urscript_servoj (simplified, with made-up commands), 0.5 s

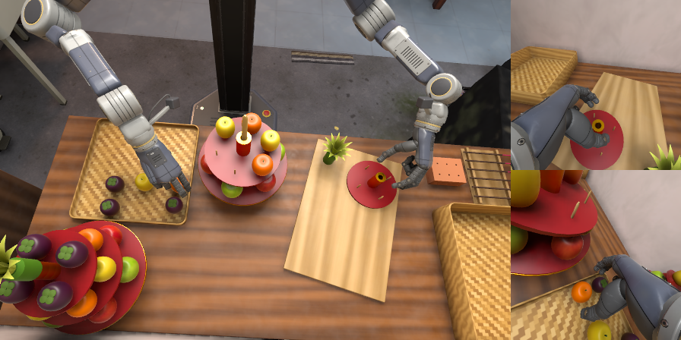R joints 39 62 -86 80 61 -52 1, 567 -95 87, 0 0 -100, 76 65 0, 81, tips 15 -1 124, 24 95 125, 6 94 125, -10 40 66, -21 39 59. L joints 85 48 -62 69 80 -58 1, 516 484 116, 27 -56 -79, -90 -43 0, 65, tips 15 -7 125, 24 -87 125, 7 -86 126, -10 -40 66, -22 -39 60. Torso joints 616. Base. Camera 820 94 809, -37 3 -93, -6 100 6
right: servoj([0.6764, 1.0785, -1.5081, 1.3991, 1.0695, -0.8999, 0.0113])
right: rq_move(41)
right: set_thumb([0.015, -0.001, 0.124])
right: set_index([0.024, 0.095, 0.125])
right: set_middle([0.006, 0.094, 0.125])
right: set_ring([-0.010, 0.040, 0.066])
right: set_little([-0.021, 0.039, 0.059])
left: servoj([1.4794, 0.8431, -1.0891, 1.2056, 1.3901, -1.0184, 0.0099])
left: rq_move(84)
left: set_thumb([0.015, -0.007, 0.125])
left: set_index([0.024, -0.087, 0.125])
left: set_middle([0.007, -0.086, 0.126])
left: set_ring([-0.010, -0.040, 0.066])
left: set_little([-0.022, -0.039, 0.060])
set_torso([0.616])
set_base([0.000, 0.000, 0.0000])

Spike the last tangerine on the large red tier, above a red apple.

right: servoj([0.6629, 1.0033, -1.5578, 1.3081, 1.0387, -0.7970, -0.0356])
right: rq_move(151)
right: set_thumb([0.015, 0.020, 0.124])
right: set_index([0.024, 0.072, 0.125])
right: set_middle([0.006, 0.071, 0.125])
left: rq_move(82)
left: set_middle([0.007, -0.087, 0.126])
left: set_little([-0.021, -0.039, 0.060])
set_base([0.000, 0.000, 0.0001])
